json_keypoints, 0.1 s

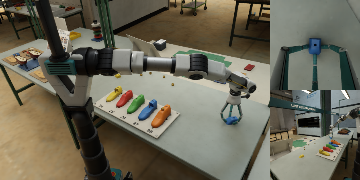R 242 -835 14, 0 0 -100, -97 24 0, 41, tips 0 -30 199, 25 17 199, -18 11 198. Base. Camera -789 -514 954, 80 19 -57, 17 -98 -10
{"arm": {"points": [242.1, -834.7, 134.0, 271.4, -841.9, 13.9, 211.8, -827.3, 14.1], "thumb": [0.0, -30.2, 199.2], "index": [24.7, 16.8, 199.3], "middle": [-18.2, 10.7, 197.8]}, "base": [0.0, 0.0, 0.000]}

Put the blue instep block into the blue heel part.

{"arm": {"points": [242.9, -825.6, 157.7, 264.7, -830.5, 37.6, 220.1, -820.4, 37.8], "thumb": [0.0, -23.4, 198.0], "index": [18.6, 7.1, 197.3], "middle": [-16.8, 9.6, 197.6]}, "base": [0.1, 0.0, 0.000]}
